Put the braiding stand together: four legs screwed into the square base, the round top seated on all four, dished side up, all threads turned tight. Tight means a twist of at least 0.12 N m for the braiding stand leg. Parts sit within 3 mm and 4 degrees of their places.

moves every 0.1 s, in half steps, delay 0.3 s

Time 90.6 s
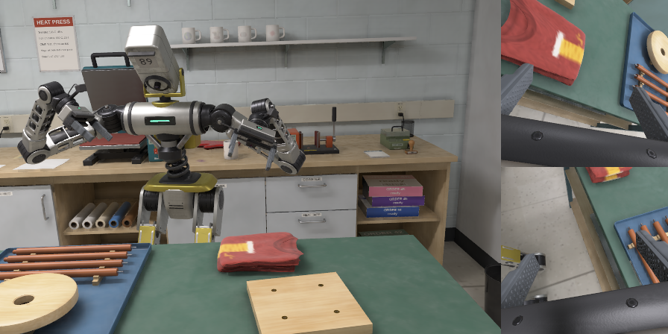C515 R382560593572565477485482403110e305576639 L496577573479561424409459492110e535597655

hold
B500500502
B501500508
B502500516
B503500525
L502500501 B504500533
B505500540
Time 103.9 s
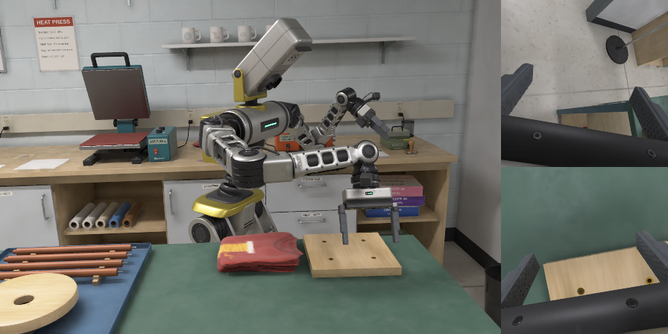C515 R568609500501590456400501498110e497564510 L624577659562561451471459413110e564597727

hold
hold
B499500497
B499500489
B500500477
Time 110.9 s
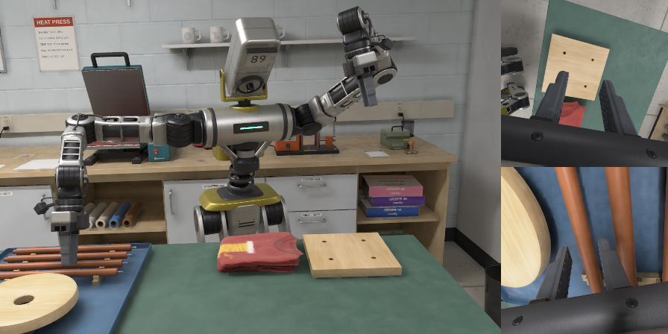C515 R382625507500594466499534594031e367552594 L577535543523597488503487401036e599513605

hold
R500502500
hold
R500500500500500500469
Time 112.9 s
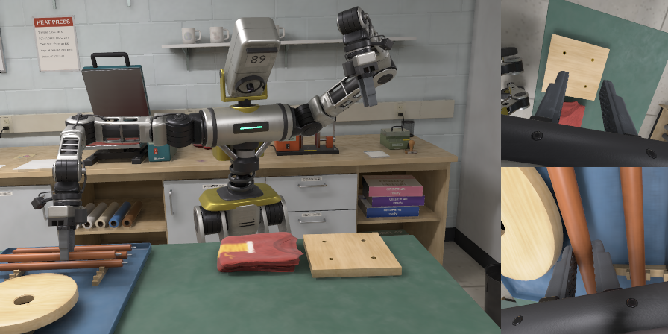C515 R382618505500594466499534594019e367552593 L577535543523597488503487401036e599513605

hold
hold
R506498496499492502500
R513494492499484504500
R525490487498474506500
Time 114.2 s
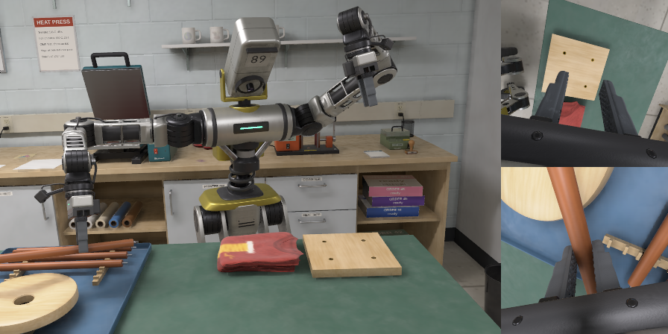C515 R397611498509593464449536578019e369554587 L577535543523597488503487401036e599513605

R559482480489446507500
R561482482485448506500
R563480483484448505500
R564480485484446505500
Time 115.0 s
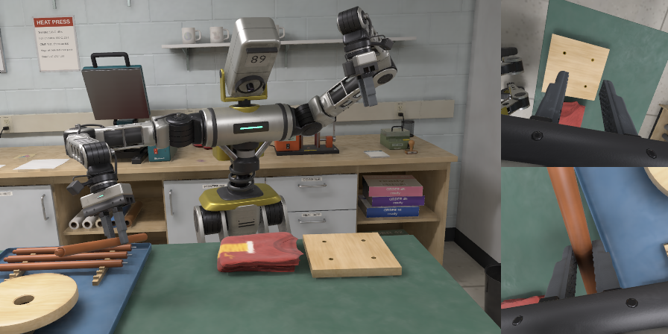C515 R424602488530588462406534504019e374559572 L577535543523597488503487401036e599513605

R571478496480448496500
R574478499479448493500
R577478502479450493500
R578478505480450491500
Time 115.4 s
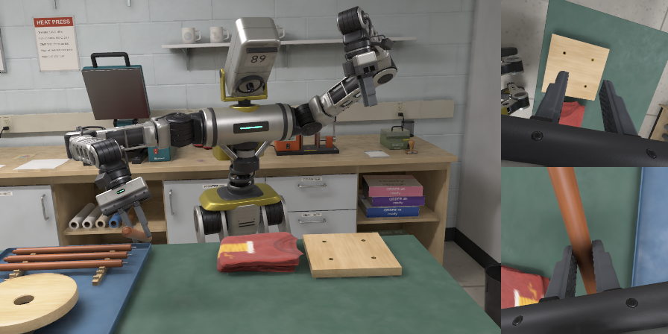C515 R438599486542584465411532469019e376559568 L577535543523597488503487401036e599513605

R582478508479450487500
R584476513480450485500
R580476518480454483500
R551484512487472487500
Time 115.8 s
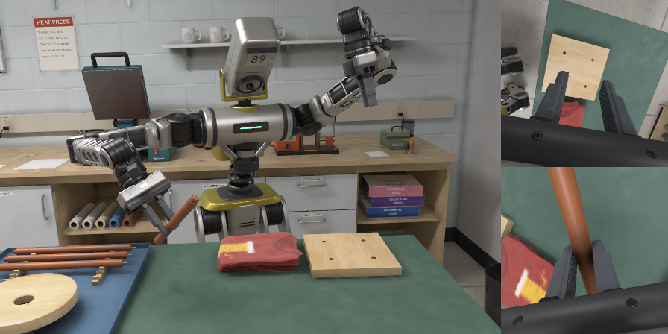C515 R457593487562574474435529429019e381561560 L577535543523597488503487401036e599513605

R518496504
hold
hold
R538490512492480491500
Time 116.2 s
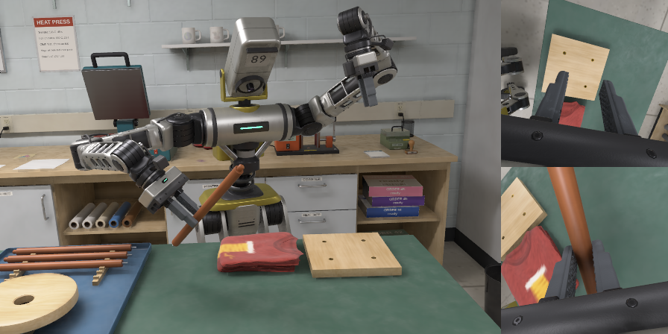C515 R468590489572567482455526415019e385563556 L577535543523597488503487401036e599513605

R577478528485460480500
R598476536483454474500
R600476541485456470500e540524467
R601476550485458468500
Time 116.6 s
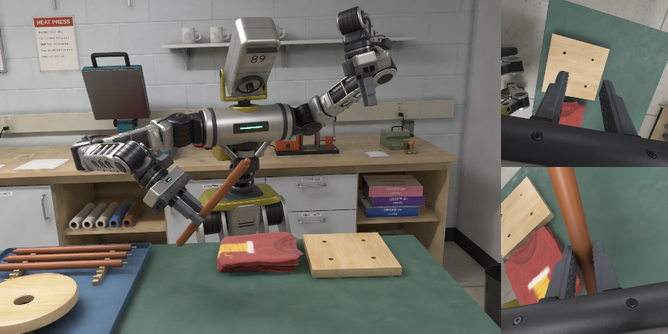C515 R476588492579561489469524408019e388565553 L577535543523597488503487401036e599513605

R603476557487460464500
R605478564489464463500
R604482568492468461500
R602484574494472460500
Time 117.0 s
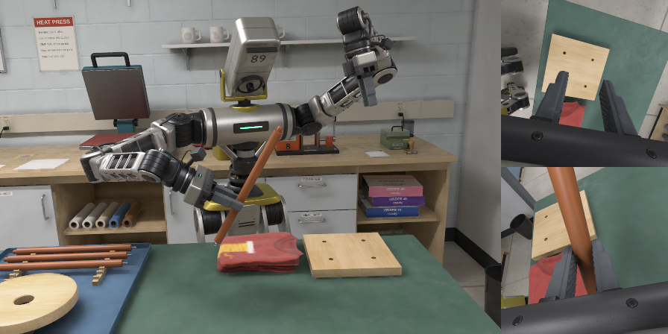C515 R498583503591540511505516401019e397572547 L577535543523597488503487401036e599513605

R602488575496476461500
R600496573499482466500
R598504566499486472500
R597514557500492481500e573538495
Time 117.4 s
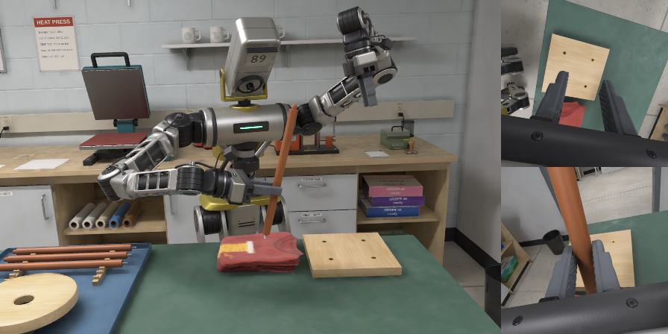C515 R518580516594518528527507404019e407581543 L577535543523597488503487401036e599513605

R597522551499496489500
R597528545
R596532540500500500500
R595530538
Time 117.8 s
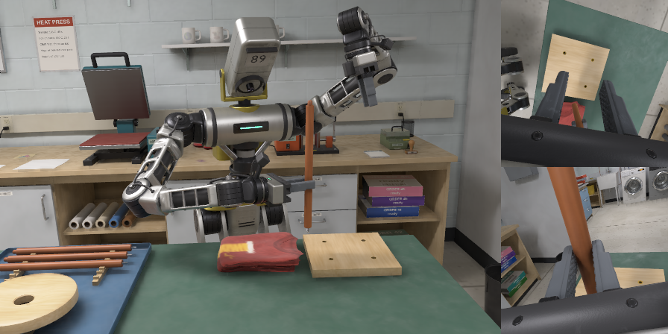C515 R542582531593500537537500407019e427594542 L577535543523597488503487401036e599513605

R593528537
R586524534
R576522531
R560518522
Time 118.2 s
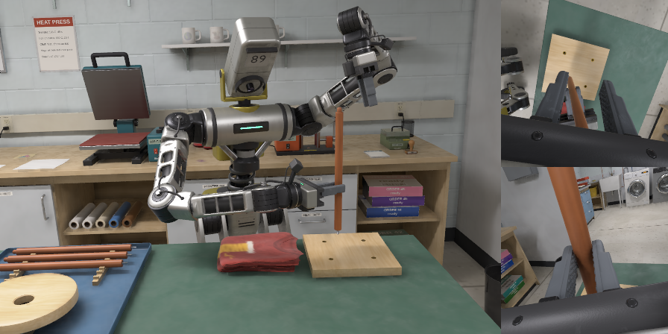C515 R560587538593499537537500407019e439597542 L577535543523597488503487401036e599513605

R541514516
R522512509
R509512503
R502510501
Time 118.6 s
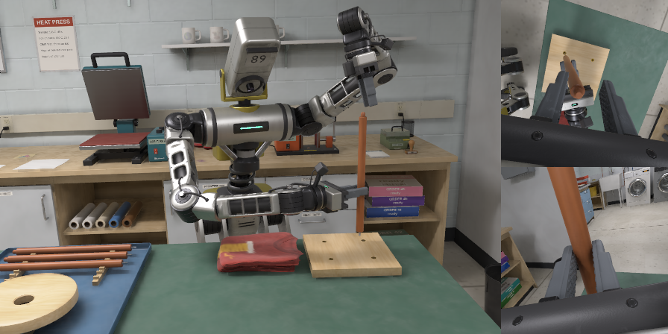C515 R575592544593500537537500407019e454598545 L577535543523597488503487401036e599513605

R500506500
hold
hold
hold
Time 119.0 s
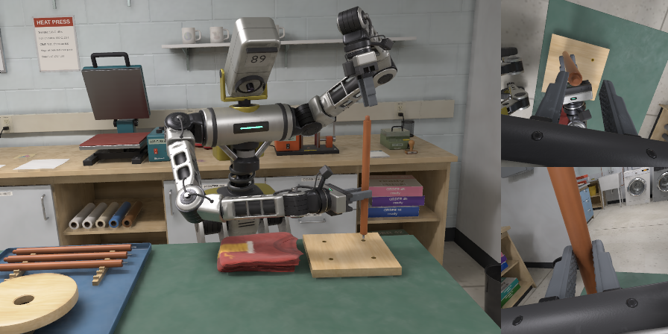C515 R577594545593500537537500407019e457599546 L577535543523597488503487401036e599513605

R500500500 L500500500495478503500e494486511
R500502500 L498500499485438508500e481460532
R499504502 L497498501477408511500e475452536
R499504502 L499498502475396513500
R500506500 L502500501477396513500e487482513
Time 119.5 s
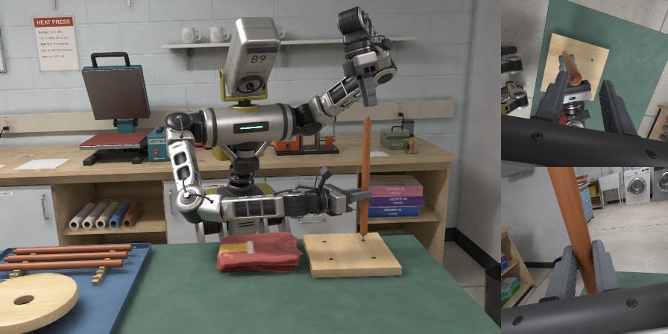C515 R577594545593500537537500407019e457599546 L577535543523597488509486401036e598512606

R501510498 L501502498477396513500
R500510500 L498500499475396513500e488484511
R500512500 L500498500475396513500
R500512500 L502498501475398513500
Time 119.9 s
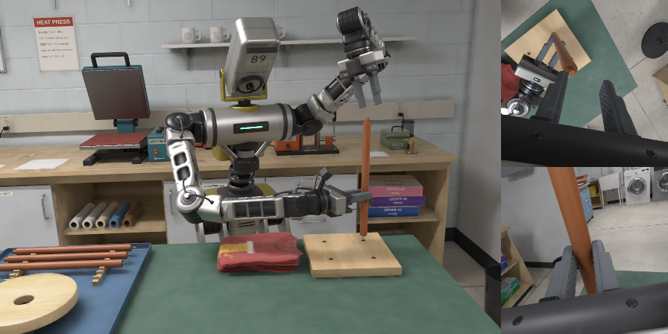C515 R577596545593500537537500407019e457600547 L577535543523597488579475444036e594504612

R500512500 L500500500477398513500
R500508500 L500500500482420511500
L500500500490460505500
hold
